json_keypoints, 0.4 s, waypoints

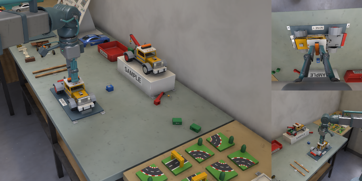R 470 -424 110, 0 -1 -100, 96 29 0, 17. Base. Camera -474 -401 620, 82 -23 -53, -26 -96 1
{"arm": {"points": [470.2, -423.7, 230.2, 452.4, -429.8, 110.2, 487.9, -419.0, 110.1]}, "base": [0.0, 0.0, 0.000]}

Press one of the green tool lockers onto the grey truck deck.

{"arm": {"points": [461.3, -433.7, 260.1, 431.0, -438.5, 139.7, 495.5, -429.8, 140.7]}, "base": [0.2, 0.1, 0.000]}
